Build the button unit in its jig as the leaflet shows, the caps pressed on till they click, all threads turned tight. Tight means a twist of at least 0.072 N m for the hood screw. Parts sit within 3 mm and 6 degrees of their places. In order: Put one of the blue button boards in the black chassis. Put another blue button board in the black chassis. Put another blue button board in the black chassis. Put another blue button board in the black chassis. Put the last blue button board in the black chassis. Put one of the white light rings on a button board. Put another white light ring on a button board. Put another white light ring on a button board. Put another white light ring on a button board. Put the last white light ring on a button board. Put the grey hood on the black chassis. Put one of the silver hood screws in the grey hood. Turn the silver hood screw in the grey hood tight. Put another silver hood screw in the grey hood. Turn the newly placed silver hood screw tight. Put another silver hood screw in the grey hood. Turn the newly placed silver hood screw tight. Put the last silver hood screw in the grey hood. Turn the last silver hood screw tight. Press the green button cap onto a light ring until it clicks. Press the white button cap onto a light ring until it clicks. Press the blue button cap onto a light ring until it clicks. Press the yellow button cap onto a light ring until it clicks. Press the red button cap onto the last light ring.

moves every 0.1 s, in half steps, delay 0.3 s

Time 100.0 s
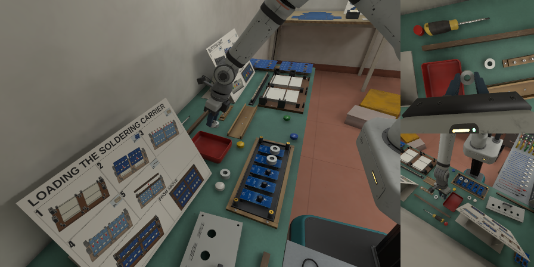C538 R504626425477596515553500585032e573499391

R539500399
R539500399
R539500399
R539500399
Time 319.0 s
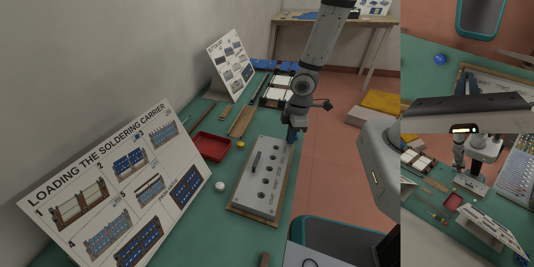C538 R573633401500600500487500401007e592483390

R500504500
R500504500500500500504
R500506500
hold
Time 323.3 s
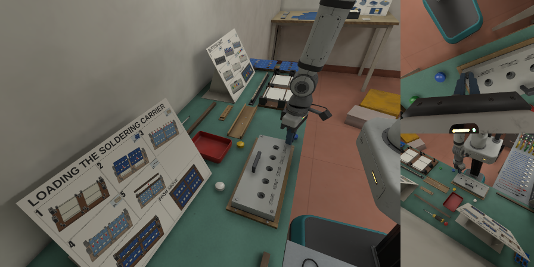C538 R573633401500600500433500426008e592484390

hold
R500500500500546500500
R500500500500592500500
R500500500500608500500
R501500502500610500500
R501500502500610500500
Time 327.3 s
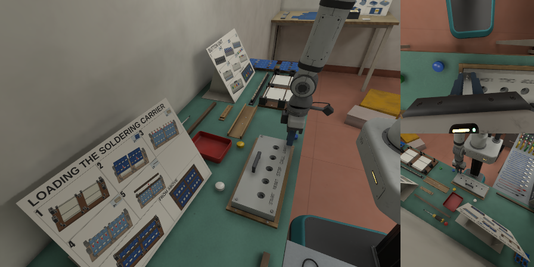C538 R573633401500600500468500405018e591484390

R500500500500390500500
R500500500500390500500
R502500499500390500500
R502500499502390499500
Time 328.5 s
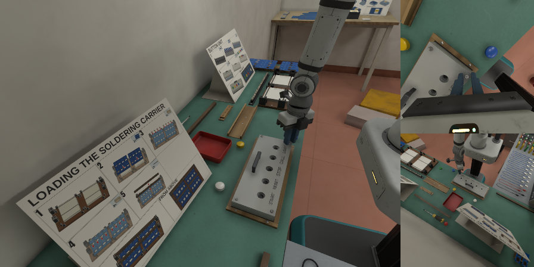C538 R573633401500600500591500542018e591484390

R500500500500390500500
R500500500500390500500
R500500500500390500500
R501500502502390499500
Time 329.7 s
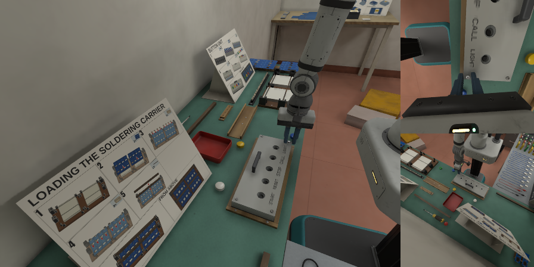C538 R573633401500600500402500521018e592484390

R500500500500396500482
R500500500501430502500
R500500500501468502500
R500500500500490500500
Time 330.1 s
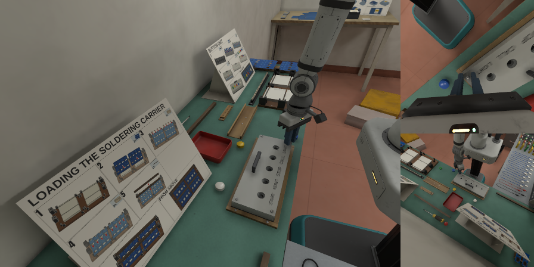C538 R573633401500600500419500442018e591484390

hold
hold
hold
hold
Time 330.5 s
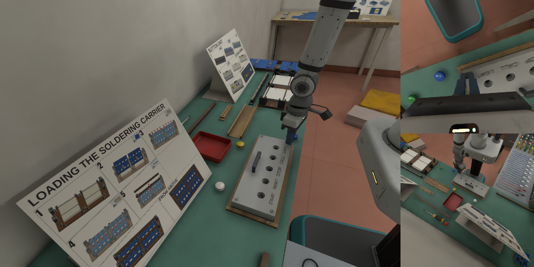C538 R573633401500600500435500424008e591484390

R500500500500546500500
R500500500500592500500
R500500500500610500500
R501500502500610500500
R503500500500610500500
R503500500500606500500
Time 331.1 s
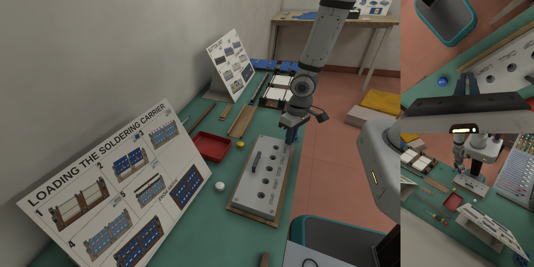C538 R573633401500600500413500450008e591484390

R503500500500580500500
R503500500500552500500
R503500500500538500500
R504500499499536498500
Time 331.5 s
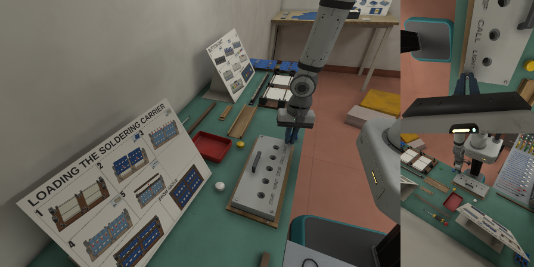C538 R573633401500600500404500530008e591484390

R504500499499536498500
R504500499500542500500
R504500499500566500500
R504500499499594498500
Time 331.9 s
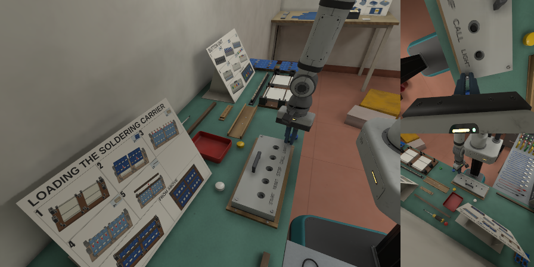C538 R573633401500600500420500560008e591484390

R504500499497608500500
R504500499498610501500
R506500498499610498500
R506500498499610498500
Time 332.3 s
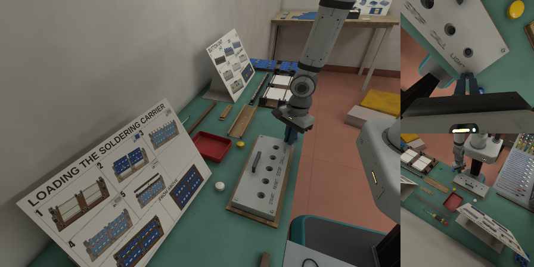C538 R573633401500600501459499591008e591484390

R505500497499610498500
R505500497497610500500
R505500497497610500500
R505500497497610500500
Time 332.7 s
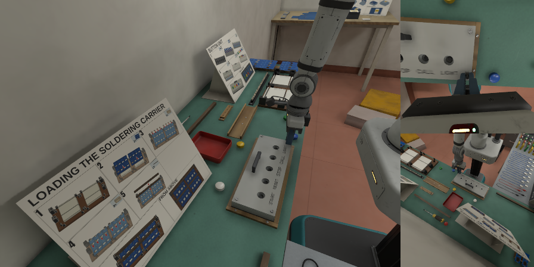C538 R573633401499600501540500591008e591484390

R504500495499610498500
R504500495499610498500
R504500495498610501500
R502500496498610501500
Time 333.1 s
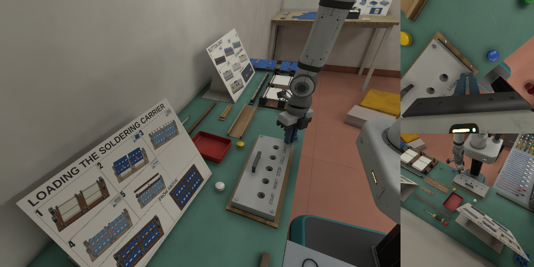C538 R573634401499600500595500532008e591484390

R502500496497610500500
R502500496497610500500
R502500496500610500500
R500500497500610500500
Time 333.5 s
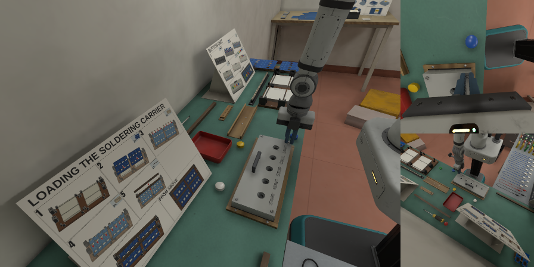C538 R573634401499600501587501451008e591484390

R500500497498610501500
R500500497498604501510
R500500497500570500500
R499500498500532500500
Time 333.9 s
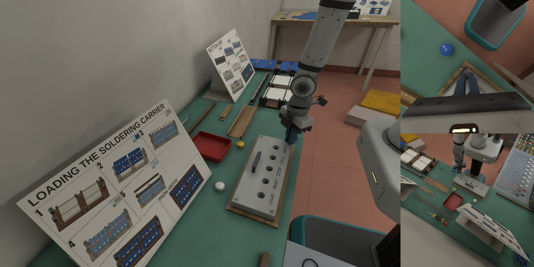C538 R573634401500600501522501402008e591484390

hold
R500498500
R501498502499500498500
hold
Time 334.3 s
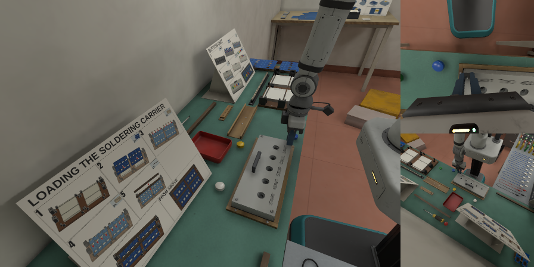C538 R573634401500600500469500405016e591484390

R500500500500500500500
hold
hold
hold
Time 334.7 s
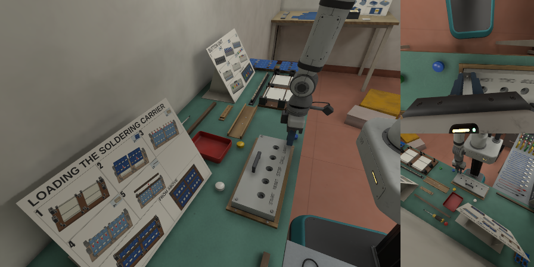C538 R573633401500600500468500405018e591484390

R500500500500454500500
R500500500500408500500
R500500500500392500500
R500500500500390500500
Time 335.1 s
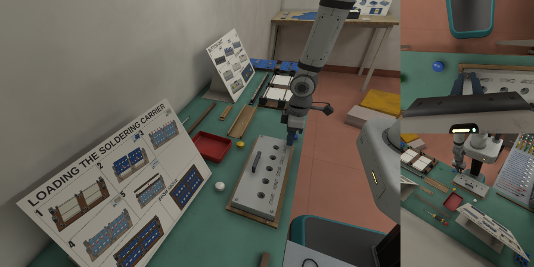C538 R573633401500600500472500404018e591484390

R500500500500390500500
R502500499500390500500
R502500499500390500500
R500498500500390500500
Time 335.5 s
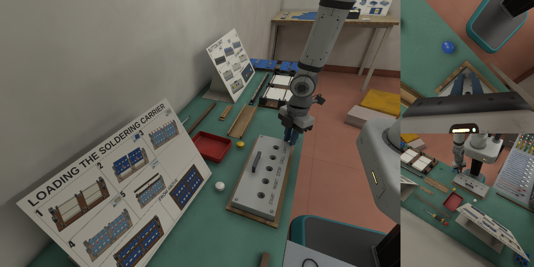C538 R573634401500600500551500414018e591484390

R500498500500390500500
R500500500500390500500
R500500500502390499500
R500500500502390499500
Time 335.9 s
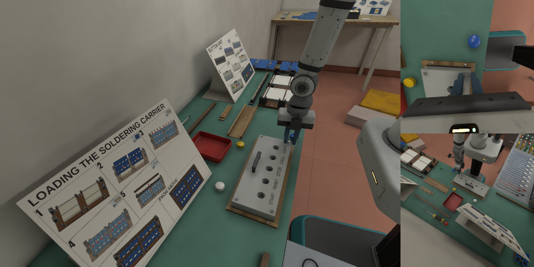C538 R573633401500600500598500480018e591484390

R500500500500392500500
R500500500500392500500
R500500500500390500500
R500498500500390500500
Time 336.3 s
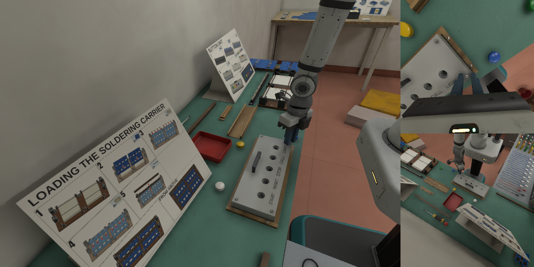C538 R573633400500600500581500559018e591484390

R501498502500390500500
R500500500502390499500
R500500500502390499500
R500500500500390500500
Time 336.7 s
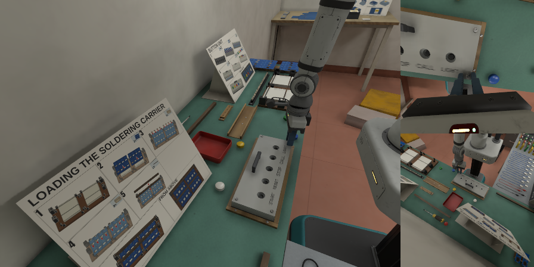C538 R573633401500600500511500599018e591484390

R500500500500390500500
R502500499500390500500
R500500500500392500500
R500498500500392500500
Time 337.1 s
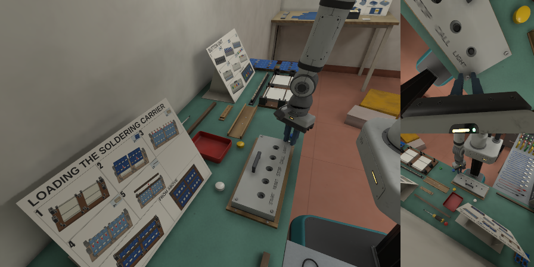C538 R573633401500600500434500575018e591484390

R500498500500390500500
R500500500502390499500
R500500500501390502500
R500500500500396500482
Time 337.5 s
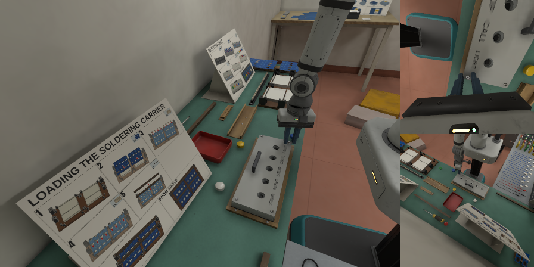C538 R573633401500600500400500502018e592484390

R501500502500432500500
R500500500500468500500
hold
hold
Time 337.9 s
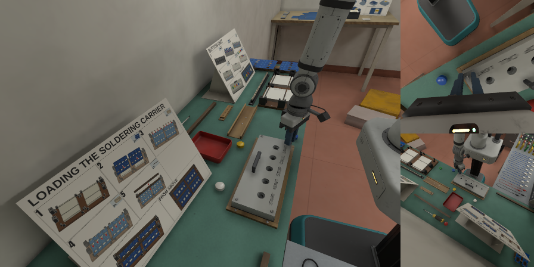C538 R573633401500600500428500431017e591484390

hold
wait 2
R502500499500546500500
R502500499500592500500
R502500499500608500500
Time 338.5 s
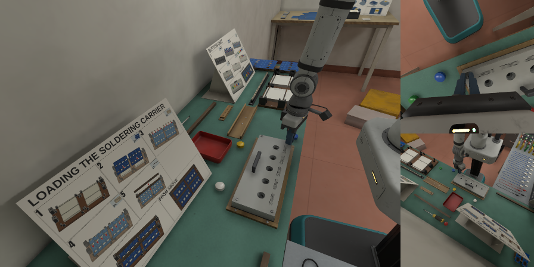C538 R573633401500600500433500426008e591484390

R502500499500608500500
R502500499500610500500
R503500500498610501500
R503500500498610501500
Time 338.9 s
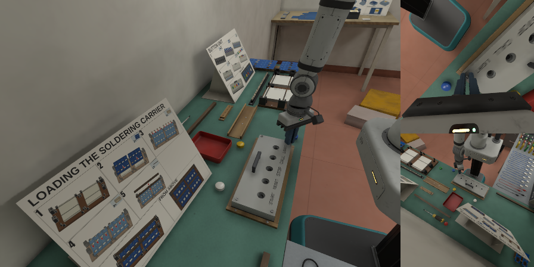C538 R573633401500600500404500471008e591484390

R503500500499610498500
R504500499499608498500
R504500499499608498500
R504500499499610498500
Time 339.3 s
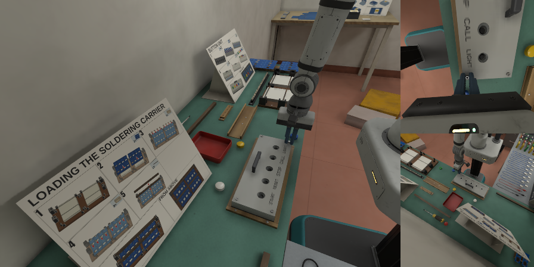C538 R573633401499600500414499551008e591484390

R506500498499610498500
R506500498499610498500
R505500497499610498500
R505500497497610500500
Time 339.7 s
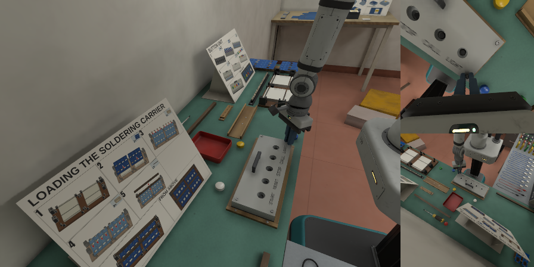C538 R573633401500600500480499598008e591484390

R505500497498610501500
R505500497499610498500
R504500495499608498500
R504500495497608500500
